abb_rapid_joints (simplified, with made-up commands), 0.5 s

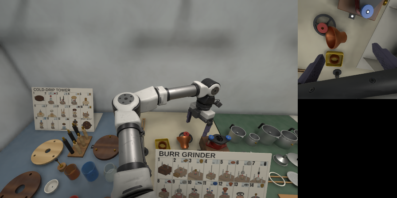R joints -22 96 91 91 79 96 -11, 716 -208 971, -13 7 -99, -85 -52 8, 102. Torso joints 677. Base. Camera 257 5 1483, 80 5 -60, 6 -100 0
MoveAbsJ [-22.0,95.8,90.6,91.4,78.6,95.5,-10.7], v10, fine, tool0;
g_MoveTo 102.4;
Set_torso [677.1];
Set_base [0.0,0.0,0.0];

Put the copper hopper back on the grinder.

MoveAbsJ [-20.5,94.6,93.3,82.5,75.1,97.2,-24.3], v80, fine, tool0;
Set_base [-0.1,-0.1,0.0];
